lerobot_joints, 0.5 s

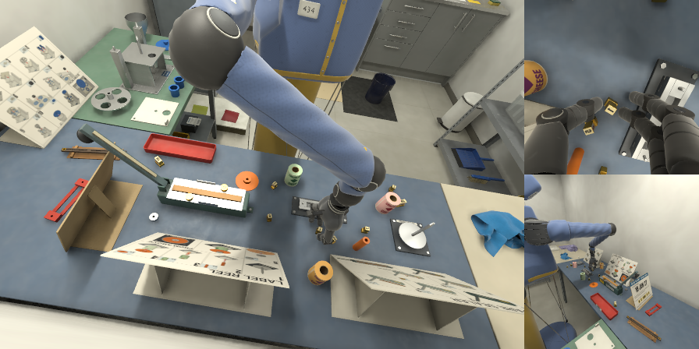R joints 94 9 -122 97 -59 -1 -10, 693 70 36, 0 -1 -100, -99 -13 0, 34, tips 0 -26 177, 15 39 178, -15 22 178. Torso joints 847. Base. Camera 1020 -214 825, -57 8 -82, -2 99 11
{"j1.pos": 93.6, "j2.pos": 8.7, "j3.pos": -121.6, "j4.pos": 96.9, "j5.pos": -59.1, "j6.pos": -0.6, "j7.pos": -10.3, "grip.pos": 23, "thumb_x.pos": 0.0, "thumb_y.pos": -26.4, "thumb_z.pos": 176.6, "index_x.pos": 15.2, "index_y.pos": 38.7, "index_z.pos": 178.4, "middle_x.pos": -15.2, "middle_y.pos": 22.4, "middle_z.pos": 178.3, "t1.pos": 846.9, "forward.pos": 0.0, "left.pos": 0.0, "turn_left.pos": 0.0}

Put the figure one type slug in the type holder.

{"j1.pos": 93.5, "j2.pos": 8.7, "j3.pos": -121.6, "j4.pos": 96.9, "j5.pos": -59.1, "j6.pos": -0.7, "j7.pos": -10.3, "grip.pos": 17, "thumb_x.pos": 0.0, "thumb_y.pos": -20.3, "thumb_z.pos": 177.2, "index_x.pos": 15.2, "index_y.pos": 39.3, "index_z.pos": 177.9, "middle_x.pos": -15.2, "middle_y.pos": 16.4, "middle_z.pos": 177.8, "t1.pos": 846.8, "forward.pos": 0.0, "left.pos": 0.0, "turn_left.pos": 0.0}
